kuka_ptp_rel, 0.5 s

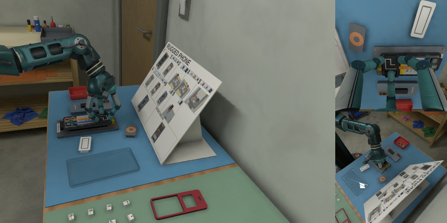R joints -4 18 77 -33 -72 -122, 528 -24 51, 0 0 -100, -65 76 0, 37, tips 0 -26 153, 24 14 153, -23 13 153. Torso joints 775. Base. Camera 192 -693 498, 61 62 -49, 75 -66 9

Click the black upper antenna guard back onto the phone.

PTP_REL {A1 0.08, A2 0.96, A3 -4.59, A4 -0.63, A5 2.91, A6 1.95}
GRIP(21.7)
